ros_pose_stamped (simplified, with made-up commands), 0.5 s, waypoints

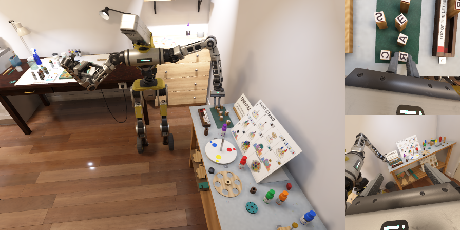R 317 -305 414, 31 93 -19, 95 -32 -3, 110. L 284 552 36, 46 -7 -88, -15 -99 0, 21. Base. Camera 1468 98 983, -76 6 -65, 9 100 -2
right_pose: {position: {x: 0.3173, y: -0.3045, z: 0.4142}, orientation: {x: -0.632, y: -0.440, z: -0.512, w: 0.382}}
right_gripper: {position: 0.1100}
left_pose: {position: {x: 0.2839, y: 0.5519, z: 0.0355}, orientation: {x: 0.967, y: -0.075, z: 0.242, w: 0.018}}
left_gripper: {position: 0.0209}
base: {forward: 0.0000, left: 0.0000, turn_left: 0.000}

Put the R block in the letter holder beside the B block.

right_pose: {position: {x: 0.3173, y: -0.3054, z: 0.4144}, orientation: {x: -0.632, y: -0.440, z: -0.512, w: 0.382}}
left_pose: {position: {x: 0.3110, y: 0.5192, z: 0.0855}, orientation: {x: 0.967, y: -0.067, z: 0.243, w: 0.017}}
left_gripper: {position: 0.0119}
